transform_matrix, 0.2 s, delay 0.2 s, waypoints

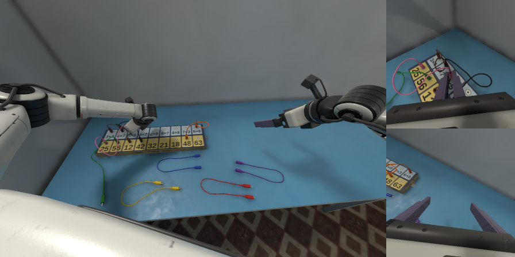R 594 -201 227, 61 24 -76, 54 -82 18, 128. L 511 461 76, 15 70 -70, 98 -20 1, 12. Base. Head 14 48. Camera 146 19 588, 65 16 -74, 24 -97 0
right matrix: 0.581 0.541 0.608 0.594 0.518 -0.822 0.236 -0.201 0.627 0.178 -0.758 0.227; gripper: 0.128
left matrix: 0.133 0.980 0.146 0.511 0.687 -0.197 0.699 0.461 0.714 0.008 -0.700 0.076; gripper: 0.012
base: 0.000 0.000 0.000
head: 0.246 0.840

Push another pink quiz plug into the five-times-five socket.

right matrix: 0.581 0.541 0.608 0.594 0.518 -0.822 0.235 -0.200 0.627 0.178 -0.758 0.227
left matrix: 0.139 0.981 0.137 0.495 0.688 -0.195 0.699 0.469 0.712 -0.003 -0.702 0.076; gripper: 0.000
base: 0.000 0.000 0.001
